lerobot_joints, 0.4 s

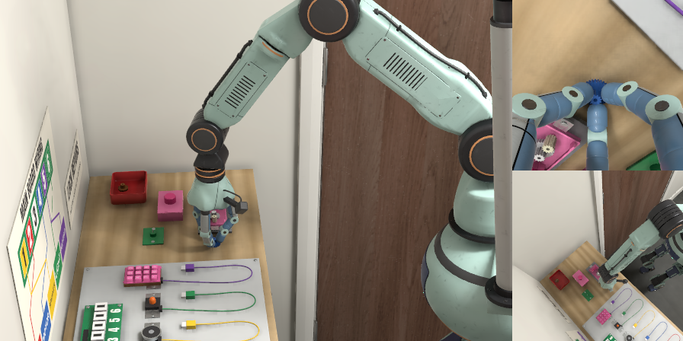R joints -7 38 99 -2 34 -24, 490 65 18, 0 0 -100, 84 55 0, 9, tips 0 -13 147, 10 6 148, -11 6 147. Torso joints 259. Base. Camera -68 1396 1050, 28 -81 -52, -95 -32 -1
{"j1.pos": -7.2, "j2.pos": 37.9, "j3.pos": 99.1, "j4.pos": -2.1, "j5.pos": 34.3, "j6.pos": -24.4, "grip.pos": 6, "thumb_x.pos": 0.0, "thumb_y.pos": -13.0, "thumb_z.pos": 147.4, "index_x.pos": 10.5, "index_y.pos": 6.4, "index_z.pos": 147.6, "middle_x.pos": -11.0, "middle_y.pos": 6.0, "middle_z.pos": 147.5, "t1.pos": 259.3, "forward.pos": 0.0, "left.pos": 0.0, "turn_left.pos": 0.0}

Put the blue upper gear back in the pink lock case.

{"j1.pos": -6.0, "j2.pos": 35.9, "j3.pos": 98.6, "j4.pos": -1.8, "j5.pos": 36.8, "j6.pos": -25.9, "grip.pos": 0, "thumb_x.pos": 0.0, "thumb_y.pos": -1.8, "thumb_z.pos": 142.0, "index_x.pos": -1.7, "index_y.pos": -1.2, "index_z.pos": 140.0, "middle_x.pos": 1.8, "middle_y.pos": -1.5, "middle_z.pos": 139.5, "t1.pos": 259.3, "forward.pos": -0.1, "left.pos": -0.2, "turn_left.pos": 0.0}
